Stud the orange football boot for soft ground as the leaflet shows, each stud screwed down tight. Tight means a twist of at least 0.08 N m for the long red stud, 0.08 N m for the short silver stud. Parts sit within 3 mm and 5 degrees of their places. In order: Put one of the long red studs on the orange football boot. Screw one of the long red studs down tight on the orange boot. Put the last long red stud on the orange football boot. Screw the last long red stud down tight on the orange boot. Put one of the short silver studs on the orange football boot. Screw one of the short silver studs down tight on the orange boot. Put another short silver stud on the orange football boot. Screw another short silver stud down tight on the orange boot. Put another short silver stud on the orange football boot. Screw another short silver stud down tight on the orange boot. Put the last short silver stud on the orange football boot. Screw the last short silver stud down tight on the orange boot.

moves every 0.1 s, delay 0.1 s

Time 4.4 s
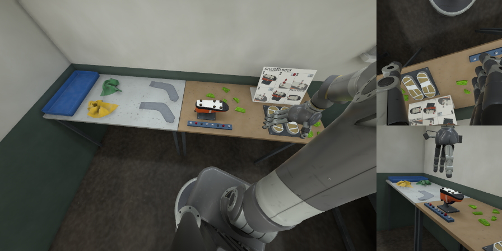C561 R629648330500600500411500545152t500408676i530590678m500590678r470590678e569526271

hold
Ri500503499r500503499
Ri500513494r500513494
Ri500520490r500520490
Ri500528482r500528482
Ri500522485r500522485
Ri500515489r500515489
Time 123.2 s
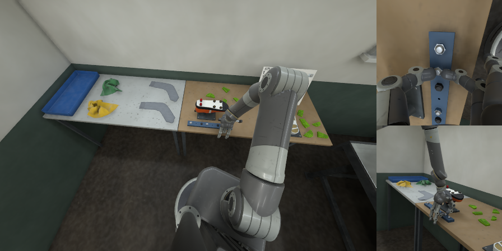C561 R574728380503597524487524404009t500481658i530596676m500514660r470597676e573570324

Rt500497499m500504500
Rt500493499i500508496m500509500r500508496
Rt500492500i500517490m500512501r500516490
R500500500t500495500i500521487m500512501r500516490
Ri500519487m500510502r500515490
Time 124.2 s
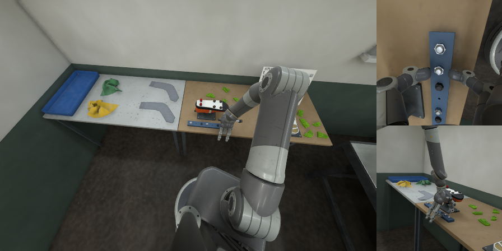C561 R574727380503597524487524404031t500473657i530623658m500527659r470623658e573570324

R500500500499500500500m500502503
R500499500498500501500m500502503
R501497500494500501500m500501503
R502494501489500501500
R502493501487500502500m500498500
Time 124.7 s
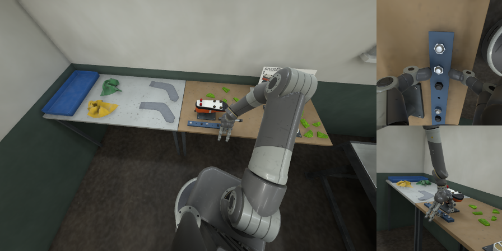C561 R574726379503599516487517402032t500474657i530624657m500528662r470625657e585572321

R500495500487500503500m500497498
R499498500490500502500m500497498
hold
R500500500
R501499500500500500500
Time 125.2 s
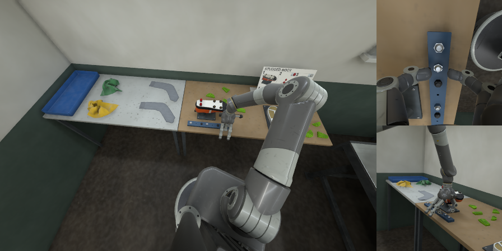C561 R574725379500600500487500401029t500474657i530624657m500526661r470625657e592578321

hold
R500500500
R500503500
R500508500
R500510501
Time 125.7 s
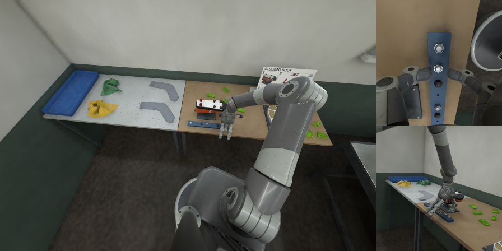C561 R574725379500600500487500401028t500474657i530624657m500525661r470625657e592579321

R500509500
R500507500
R500505500
R500505501m500500501
Rt500499501m500500501
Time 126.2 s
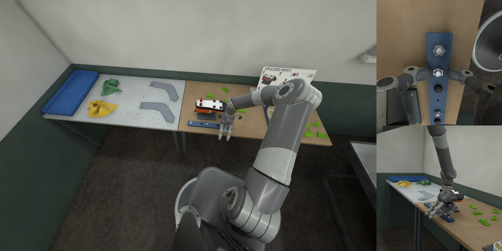C560 R574729380500600500487500401027t500474657i530624657m500525659r470625657e591581323

Rt500501500i500498502m500497500r500499501
Rt500502499i500495505m500494498r500495504
Rt500503499i500493506m500492498r500492507
Rt500506499i500492506m500490497r500492506
Rt500507499i500492506m500491497r500492506
Rt500507499i500492506m500492498r500492506
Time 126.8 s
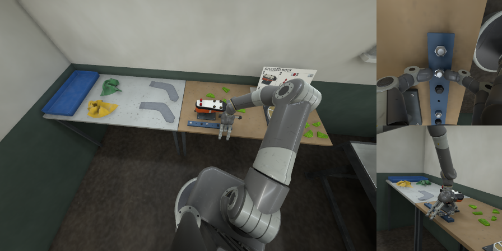C561 R574729380500600500487500401017t500477655i530616664m500517657r470617664e591581323

Rt500506499i500492505m500492498r500492505
Ri500492505r500492505
Rt500506499i500492505m500491496r500492505
R500502499i500492505m500490496r500492505
R500501499t500506499i500492505r500492504
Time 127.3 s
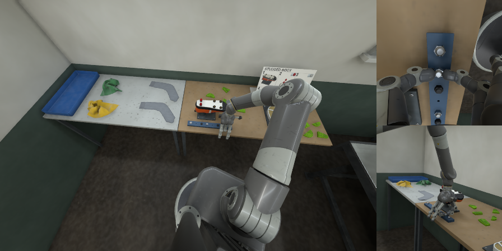C561 R574729380500600500487500401012t500480655i530605671m500516657r470605671e591581323

R500500499t500506499i500493504m500489496r500495502
hold
R500499500i500498501r500496502
R500497500
Rt500508497i500499500m500488494
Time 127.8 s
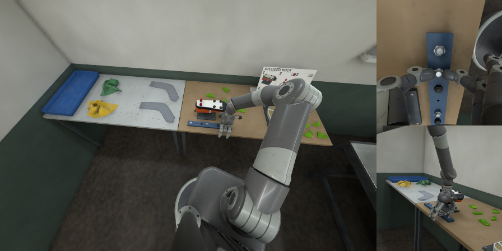C561 R574729379500600500487500401011t500481657i530597676m500515659r470597675e591581322

R500498500
hold
Ri500498501m500487493
hold
R500495500
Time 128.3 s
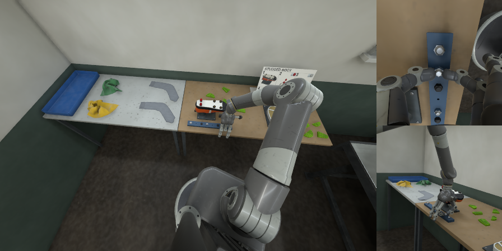C561 R574728379500600500487500401011t500481657i530595676m500516659r470595677e591580322

R500486499
R498475494500508500500
R493466487500521500500
R488457487500533500500
R484449492499541500500
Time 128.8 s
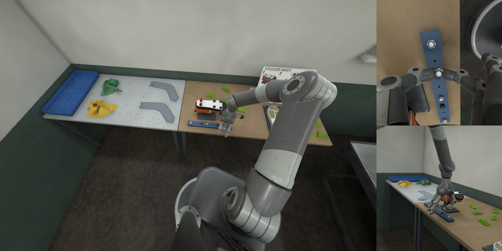C561 R571712375500600501458501409011t500481657i530594677m500516659r470595677e588566316

R482444500499545500500
R480443507499545500500
R480451518499545501500
R480464535500546501500
R482479549499546500500
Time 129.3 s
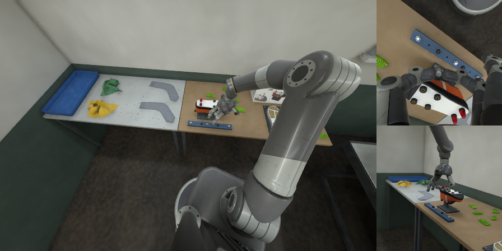C560 R561685384500600501403500474011t500481657i530594677m500515659r470595677e573551310

R484494556499545500500
R486502556500542500500
R488503550501538500500
R491502540501531500500
R494502529501522500500
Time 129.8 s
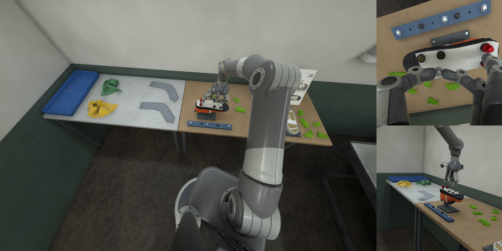C561 R553684411500600499413500549011t500481657i530594677m500515659r470595677e561567325

R496502518501513500500
hold
R500500501
hold
hold
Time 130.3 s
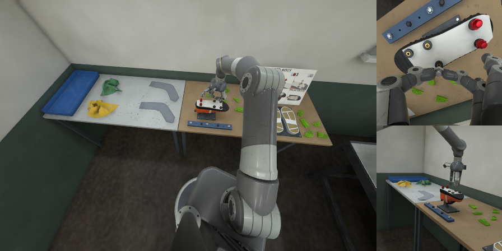C561 R552684416500600500419500559011t500481657i530594677m500515659r470595677e559572327

R500506500
R501511500
R501512501
R501510501
R500508501
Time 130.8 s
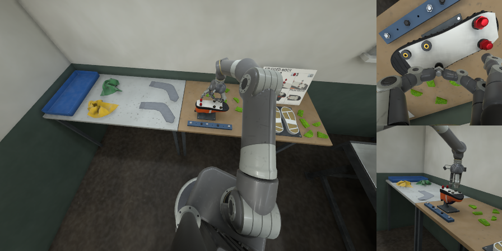C561 R553689416500600500419500559011t500481657i530594677m500515659r470595677e559574328

R501505501
R502504502
R502503501t500507497m500486492
R501503501
R501502501
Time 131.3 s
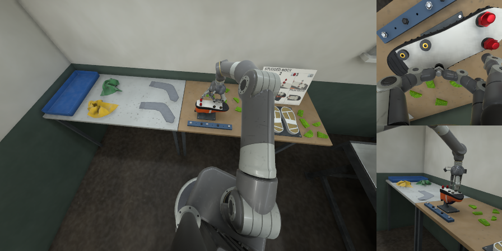C561 R553692417500600500419500559011t500481657i530594677m500515659r470595677e559576330

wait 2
Rt500503499m500493496
R501500501t500499500m500499500
Rt500498500m500501500
R501500500t500497500m500503500
R501496500t500496500m500505500
R500492500500497500500t500492500i500509496m500509500r500509496
R499490500500481500500t500485502i500517491m500517500r500517491
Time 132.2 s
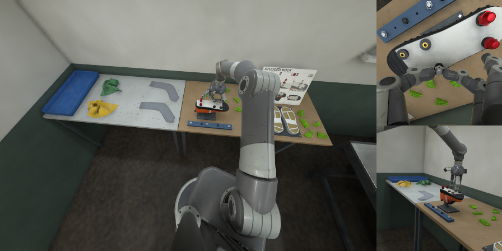C561 R553690417500600500419500558017t500478657i530595677m500519659r470595677e560575329

R498492499500463500500t500483508i500521487m500523513r500517490
R500496498500456500500t500481514i500518488m500515512r500513491
R500499497500454500500i500511491m500511511r500511492
R500499499500454500500i500509493r500512490
R500500499500458500500
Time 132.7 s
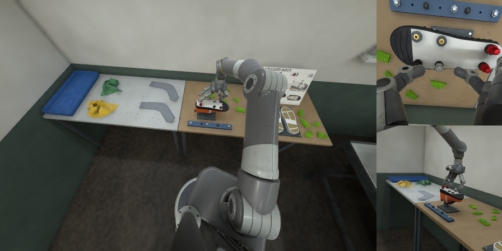C561 R553687416500600500401500488063t500456670i530620661m500542672r470618663e565575328

R500502500500475500500t500497502i500503497
R500503500500492500500t500500499r500505496
Rt500501499i500501499r500505496
hold
Rr500503497
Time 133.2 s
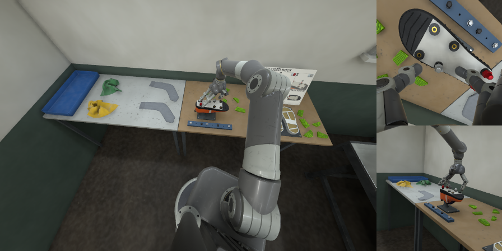C561 R553688416500600500409500458067t500453672i530624657m500544673r470622659e566576328

hold
Rt500501504i500501499m500496502r500503497
Rt500503504
Rt500505503
Rt500508502i500501499m500496502
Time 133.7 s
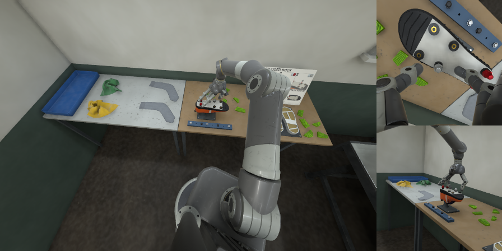C561 R553688416500600500409500458062t500455675i530626656m500541675r470626656e566576328

Rt500509501m500496502
Rt500510500m500496501
Rt500511500m500494501
Rt500511500m500494500
Rt500510500m500494500
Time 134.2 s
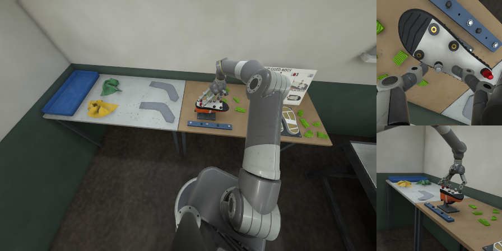C561 R553688416500600500409500458044t500468676i530626655m500535677r470626655e566576328

Rt500511499m500493499
Rt500511498m500493499
Rt500511498m500493499
Rt500511498m500494500
Rt500510498m500494499
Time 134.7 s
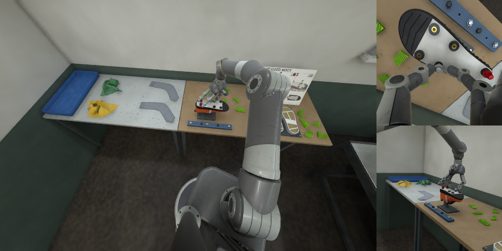C561 R553688416500600500409500458021t500480675i530626655m500525676r470626655e566576328

Rt500510498m500494499
R498500499500504500500t500510498m500493499
R497500499500523500500t500511497m500494499
R497500499499542500500t500510497m500494499
R497500499499551500500m500493498
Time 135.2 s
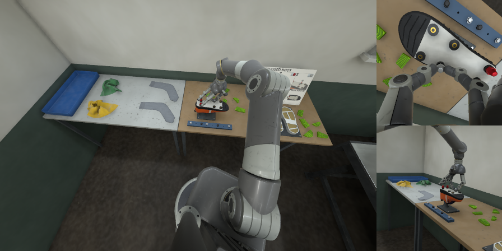C561 R553688417500600500402500481013t500484676i530626655m500520676r470626655e564576329

R496501500500553500500
R496500500501553500500
R497500500501552500500
R497501501500552501500
R498501502500552501500
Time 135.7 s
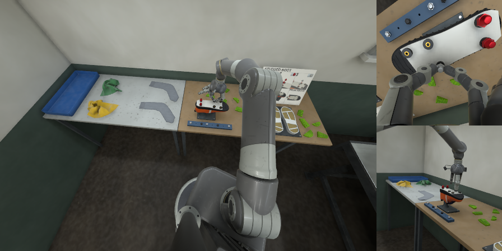C561 R553688416501600500432500573013t500484676i530626655m500520676r470626655e557574329

R498501502500553500500
R498500502500553500500
R499500503501552500500
R500501503501552500500
R500501502500552500500
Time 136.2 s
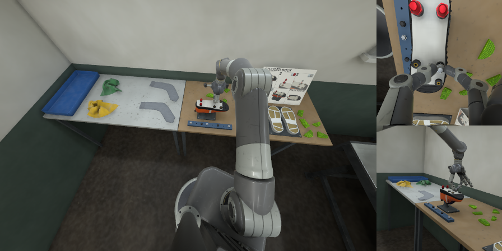C560 R553688416500600500526500597013t500484676i530626655m500520676r470626655e550574329

R501501502500553500500e481502500
R501501502501553499500
R502500501500554499500
R502501501500555500500
R503501501500555500500
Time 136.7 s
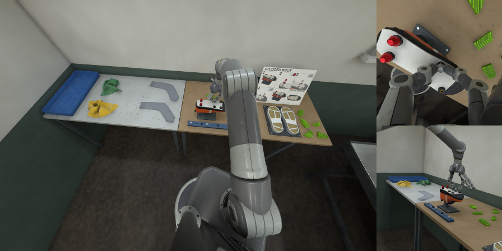C561 R553688416500600500596501527013t500484676i530626655m500520676r470626655e540575329

R503500500500555499500
R503501499500556499500
R503501498500555499500
R503501498500555500500
R503501498500556500500
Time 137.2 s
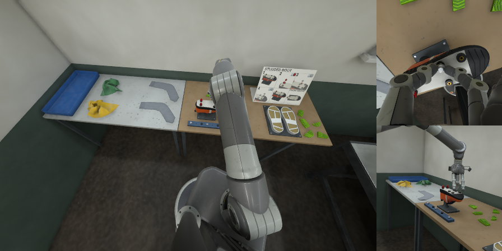C561 R553688417500600500571500429013t500484676i530626655m500520676r470626655e532579329

R502501497499555500500
R501501497499546500500
R501501497499525499500
hold
R500501496500501500500
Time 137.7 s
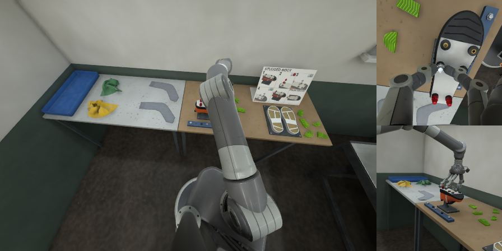C561 R553688417500600500503500400013t500484676i530626655m500520676r470626655e526582329

hold
hold
R500501497t500494498m500504499
Rt500495498
Rt500495498
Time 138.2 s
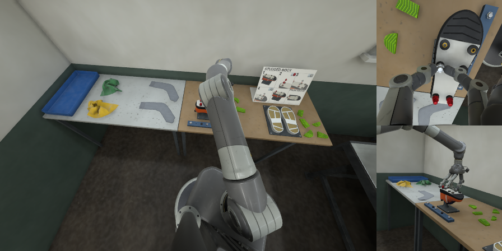C561 R553689416500600500503500400016t500481676i530626655m500520675r470626655e526582329

Rt500494498m500506500
Rt500493499m500503501
Rt500491501
Rt500496502m500499502
Rt500500502
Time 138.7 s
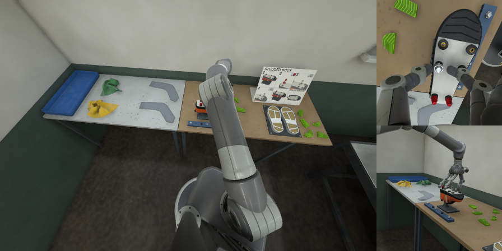C561 R553689416500600500503500400031t500472674i530626655m500526676r470626655e526582329

hold
Rm500499501
hold
Rt500501500m500500501
R501500500500496500500
R501500500500478500500
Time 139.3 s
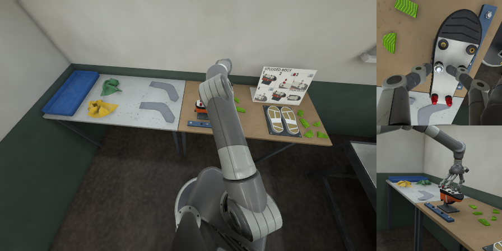C561 R553689416500600500505500400028t500473676i530626655m500525678r470626655e526582329

R501500500500458500500
R501500499500449500500
R500500500500448500500
R500499500500449500500
R500499500500449500500
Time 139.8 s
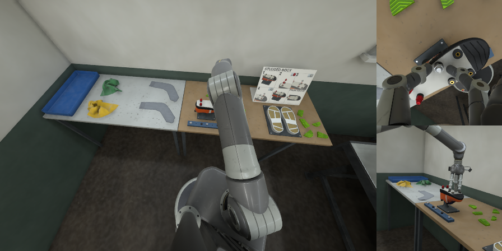C561 R553689416500600500583500444028t500473676i530626655m500525678r470626655e534577329

R500499500500448500500
R500500500500448500500
R500500500499449500500
R500500500499449500500
R500500500500448501500
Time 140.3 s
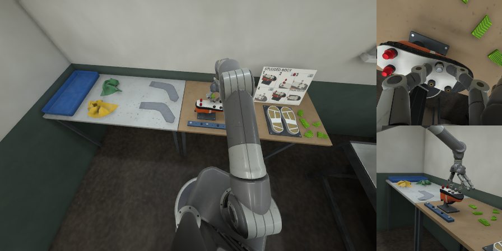C561 R553689416501600500591499541028t500473676i530626655m500525678r470626655e542575329

R500500500500449501500
R501499500500449500500
R500500500500449500500
R500500500500449500500
R500500500500448500500
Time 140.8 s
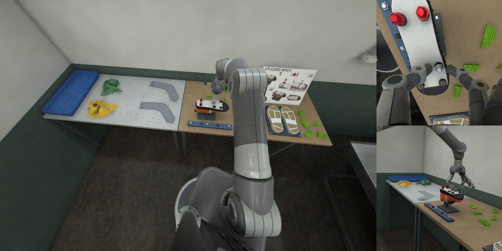C561 R553689417500600500515500599028t500473676i530626655m500525678r470626655e551574329

R500500500500448500500
R500500499500449500500
R500500499499449500500
R500500500499449500500
R500500500500449500500
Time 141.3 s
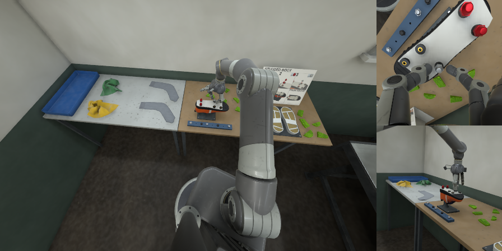C561 R553689416500600500424500565028t500473676i530626655m500525678r470626655e558575329

R500500500500448500500
R500499499500448500500
R500500499500449500500
R500500500500449500500
R500500500500452500500
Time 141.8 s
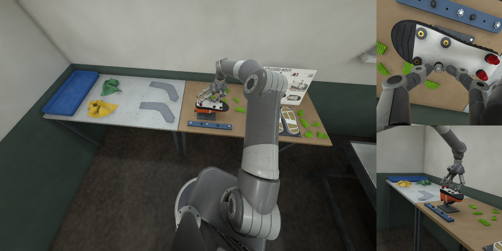C561 R553689416500600500405500470028t500473676i530626655m500525678r470626655e565576328

R500500500500471500500
hold
hold
hold
R501500500500500500500t500512498m500491498
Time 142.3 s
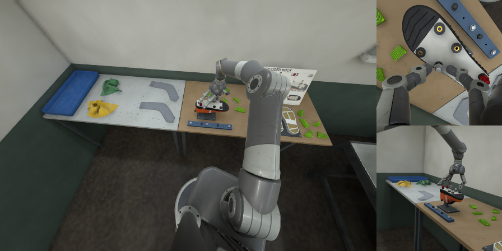C561 R553689416500600500415500447028t500473676i530626655m500525678r470626655e567576328

Rm500491497
Rt500512498m500491497
Rt500511498m500491497
Rt500511498m500491497
Rt500511497
Rt500512496
hold
